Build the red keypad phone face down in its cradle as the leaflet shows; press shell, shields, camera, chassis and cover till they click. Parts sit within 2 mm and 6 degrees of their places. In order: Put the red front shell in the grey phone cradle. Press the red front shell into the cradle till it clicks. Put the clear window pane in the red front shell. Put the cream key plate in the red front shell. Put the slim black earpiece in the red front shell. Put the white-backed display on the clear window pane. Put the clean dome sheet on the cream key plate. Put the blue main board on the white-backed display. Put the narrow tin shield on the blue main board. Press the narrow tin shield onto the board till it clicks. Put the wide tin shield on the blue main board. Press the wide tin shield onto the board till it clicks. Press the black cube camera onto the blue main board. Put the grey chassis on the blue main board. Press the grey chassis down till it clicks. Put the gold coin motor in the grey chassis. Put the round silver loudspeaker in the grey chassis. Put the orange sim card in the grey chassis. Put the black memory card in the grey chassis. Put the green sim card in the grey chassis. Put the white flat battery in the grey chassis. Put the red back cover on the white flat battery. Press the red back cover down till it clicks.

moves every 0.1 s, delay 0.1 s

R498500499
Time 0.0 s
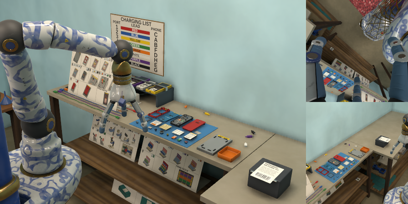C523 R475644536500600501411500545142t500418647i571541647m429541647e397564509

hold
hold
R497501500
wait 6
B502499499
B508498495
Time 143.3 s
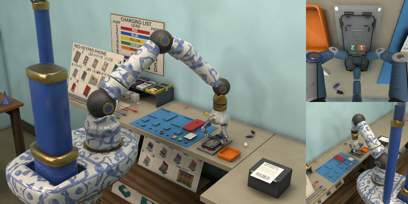C523 R572705622501600502466498594043t500468633i526516633m477513631e506593611

R499499499t500501500i499498500
Rt500500501i500500501
R499499499t500499501i501501500m499501500
Rt500498502i502501500m498501500
Rt500499501i503501501m495503502
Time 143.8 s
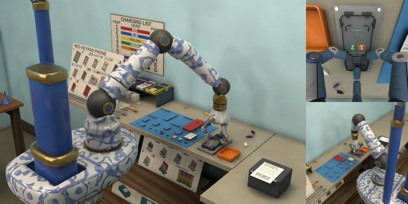C523 R572705622501600502466498594044t500468633i526516633m477513631e506593611

hold
hold
Rm498501501
hold
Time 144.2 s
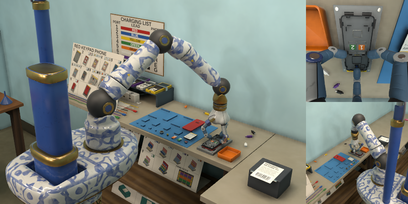C523 R572705622501600502466498594050t500467634i529517634m472516634e506593611

hold
R499502499
R499503499
R499505500
R499506500i500499500
R499507500
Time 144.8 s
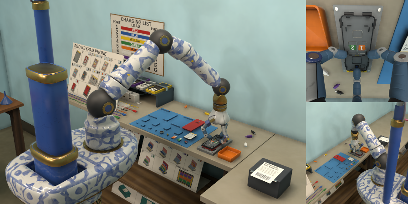C523 R572705622501600502466498594050t500467633i528517633m472516634e506593611

R499508500t500499501
R499508499i500499502
R499508499
Rt500499502
hold
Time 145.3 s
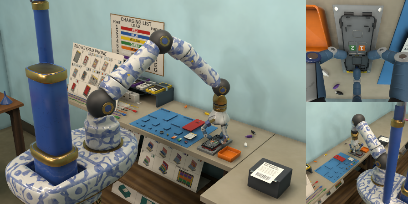C523 R572705622501600502466498594050t500467632i528517632m472516633e506593611

Rt500499503i501498503
hold
Ri501498504
hold
R499504500t500498503
R499499500t500502501i498497501m502499499
R498494499t500508499i493495499m507496499
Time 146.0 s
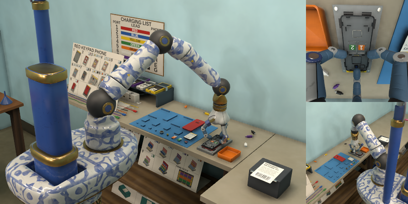C523 R572705622501600502466498594049t500467635i528516635m472516634e506593611

R495488500500499499500t500512498i491495498m510494499
R484488504500498500500i492496498m510495499
R471492508500496500500t500509499i491495499m511494499
R458496512500494500500t500510500i490495500m510495500
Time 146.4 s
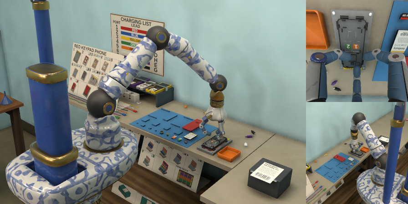C523 R565701624501600502463498593025t500479633i519510633m483510632e500587611

R449498515500494500500t500506496i491495494m508495494e473484509
R444499517500493501500t500498500i499500500m501499500
R444500518499493501500t500501501i498499501m501499501
R444500517499493501500
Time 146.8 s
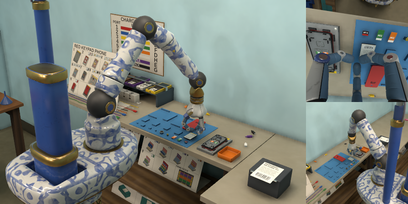C523 R541700631501600502454499589014t500483632i512507632m488507631e486578612

R444500517500493501500t500504500
R449499515500494501500t500506496i492495495m508496495
R458499512499495501500t500511492i485491488m515492488
R473500508500496501500t500500501i501501501m499501501
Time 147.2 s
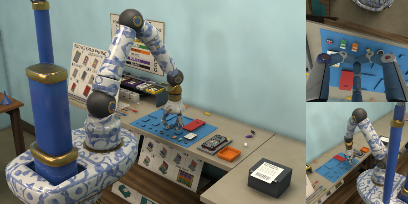C523 R519700637501600501446499584000t500491630i506503630m494503629e475572611

R486501504500498501500i504503503
R495500501
R498500500
hold
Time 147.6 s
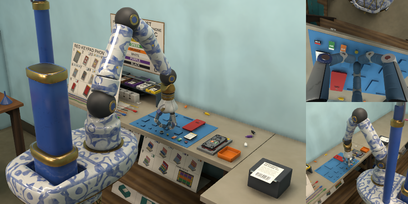C523 R516700639500600501444499583008t500488633i510506632m490506632e473572611

hold
R500505499
R500511499
R500514499e509511514
R499515499
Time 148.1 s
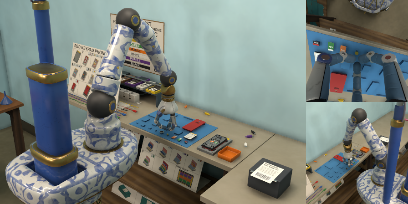C523 R516703639500600501444499583008t500488633i510506632m490506633e475574614

R499513499
R499510499
R499507499
R499504500
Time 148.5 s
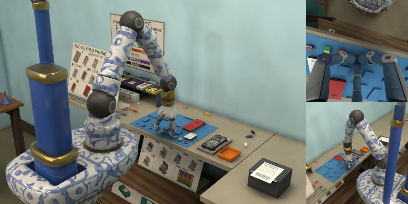C523 R516708639500600501444499583008t500488633i510506632m490506633e478576616

hold
hold
Rt500503500i498499500m502498500
Rt500505500i496497500m504497500
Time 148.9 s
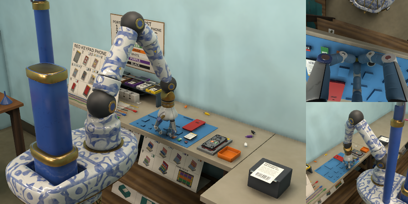C523 R516709639500600501444499583008t500488633i510506632m490506633e478576617

Rt500505500m504497500
Rt500500499i499499499m501500499
Rt500502498i497498497m503498497
R499502499
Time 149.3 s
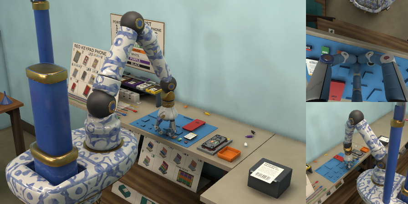C523 R516709639500600501444499583004t500490633i509505633m491505633e478576617

Rm503499498
Rt500502499
hold
hold
R499496499
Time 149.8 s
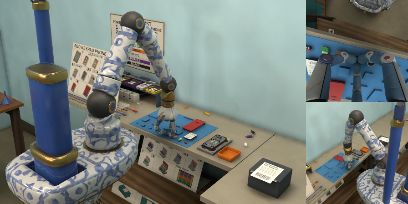C523 R516709639500600501444499583004t500490633i509505633m491505633e478576617

R500491498
R505486498
R513484497
R528486494
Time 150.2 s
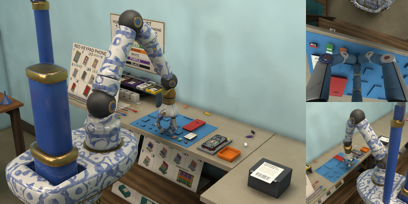C523 R519703638500600501444499583004t500490633i509505633m491505633e476574614

R542491491
R551496489
R555499489e532521507
R557500489e534525507
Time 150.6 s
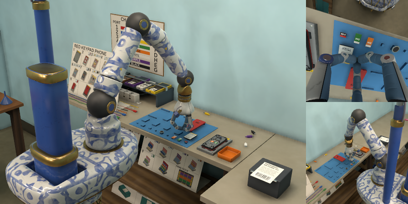C523 R540701635499600501444499583004t500490633i509505633m491505633e487579613

R558501488e535527504
R556501488
R551502490
R539503492
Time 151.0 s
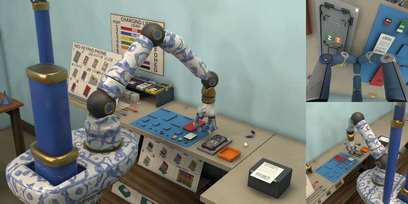C523 R565701630499600501444499583004t500490633i509505633m491505633e501590613

R526504494
R513504497
R504504499
hold
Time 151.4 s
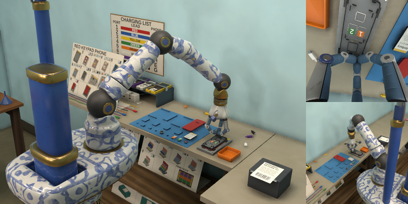C523 R573703629500600501444499583004t500490633i509505633m491505633e506594612

hold
hold
R499503499
R499506499
R499505499
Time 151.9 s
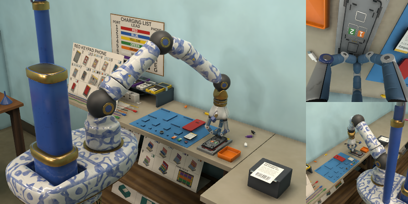C523 R573704629500600501444499583004t500490633i509505633m491505633e507595613

R499503499
hold
hold
Ri497499498m502498499
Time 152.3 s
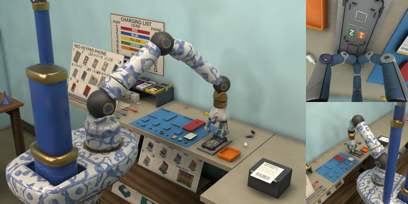C523 R573705629500600501444499583004t500490633i509505633m491505633e507595613

hold
Rt500501499
Ri499500499m501500499
Rt500499500i501500500m500501500
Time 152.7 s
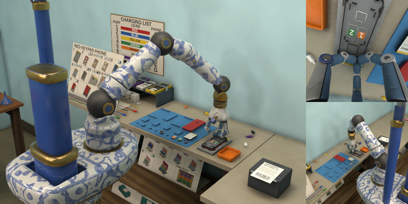C523 R573705629500600501444499583004t500490633i509505632m491505633e507595613

Rt500498500i502501500m499501500
Rt500497500i502501500m498501500
Rt500495500i504502500m496502500
hold
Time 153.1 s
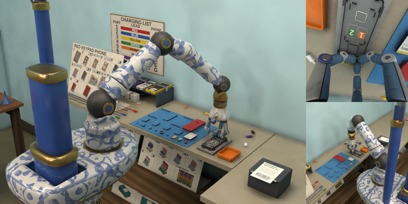C523 R573705629500600501444499583008t500488633i510506632m490506633e507595613

hold
hold
R499499499
R499498499
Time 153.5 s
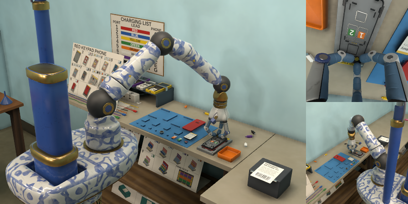C523 R573705629500600501444499583014t500485633i513507632m487508633e507595613

R500497499
R500497499
R499498499
hold
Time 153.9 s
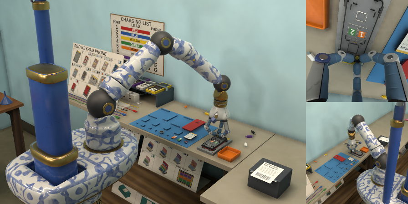C523 R573704629500600501444499583014t500485633i513507632m487508633e507594612

hold
R499498499
R499494499t500498500i502501500m498501500
R496492500500501500500
R491492501t500499500i501501500
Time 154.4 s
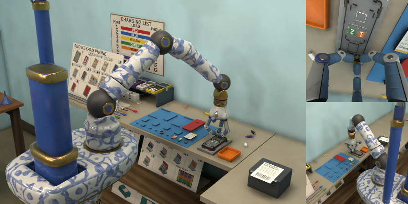C523 R573702629500600501444499583016t500484633i514508632m487508633e506593612

R477494505500503500500
R462497509500505500500
R449499512500506500500e472483512
R442499514500506500500e468483513
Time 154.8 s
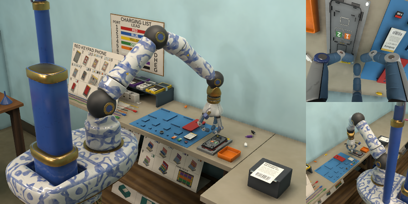C523 R560700632501600502449499586018t500483633i515509632m485509633e495585614

R440499515500507501500
R439499515500507501500
R439499515500507501500
R440499514499507501500
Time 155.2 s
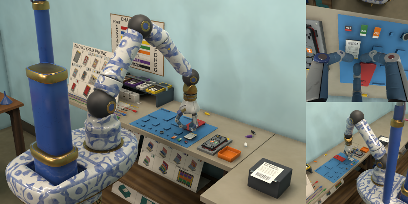C523 R534700638501600502458499591018t500483633i515509632m485509633e480576615

R445500513499506501500
R453500511500505501500
R469500507500503501500
R483499504500502501500
